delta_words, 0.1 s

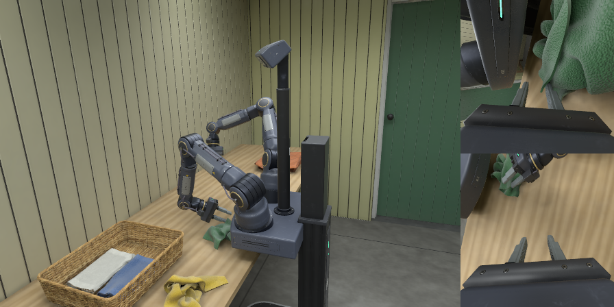R -125 581 1741, -5 93 -37, -99 0 13, 42. L -53 751 1485, 88 47 7, -47 88 -3, 36. Base. Camera 1612, -1 28 96, 100 5 0

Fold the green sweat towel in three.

R right 0 L down 3 away 1 B500500500
